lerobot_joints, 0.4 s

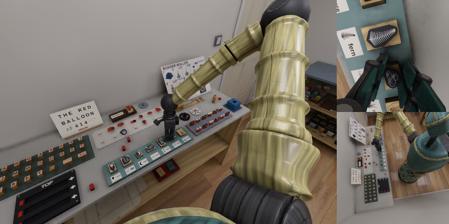R joints 146 52 3 126 98 43 -8, 539 -416 40, 0 0 -100, 81 -59 0, 29. Torso joints 630. Base. Head -40 40. Camera 115 -55 684, 59 -49 -64, -64 -77 0
{"j1.pos": 145.6, "j2.pos": 52.0, "j3.pos": 2.9, "j4.pos": 126.3, "j5.pos": 98.3, "j6.pos": 43.1, "j7.pos": -8.4, "grip.pos": 26, "t1.pos": 629.8, "forward.pos": 0.0, "left.pos": 0.0, "turn_left.pos": 0.0, "pan.pos": -39.9, "tilt.pos": 40.1}

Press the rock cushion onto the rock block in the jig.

{"j1.pos": 146.2, "j2.pos": 52.2, "j3.pos": 2.3, "j4.pos": 126.4, "j5.pos": 98.4, "j6.pos": 43.6, "j7.pos": -8.7, "grip.pos": 39, "t1.pos": 629.7, "forward.pos": 0.0, "left.pos": 0.0, "turn_left.pos": 0.0, "pan.pos": -39.9, "tilt.pos": 40.1}
